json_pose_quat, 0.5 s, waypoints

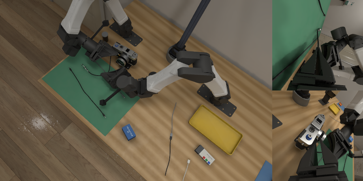R 235 -211 92, -25 85 -46, 57 51 64, 14. L 349 -193 43, -16 -95 -28, 6 -29 95, 3. Camera 612 180 911, -33 -21 -92, -65 76 5
{"right": {"position": [0.235, -0.211, 0.092], "rotation": [0.258, -0.203, -0.831, -0.450], "gripper": 0.014}, "left": {"position": [0.349, -0.193, 0.043], "rotation": [0.594, 0.799, -0.026, -0.084], "gripper": 0.003}}

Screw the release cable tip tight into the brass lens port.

{"right": {"position": [0.233, -0.212, 0.094], "rotation": [0.144, 0.042, -0.881, -0.449]}, "left": {"rotation": [0.594, 0.800, -0.021, -0.081], "gripper": 0.000}}
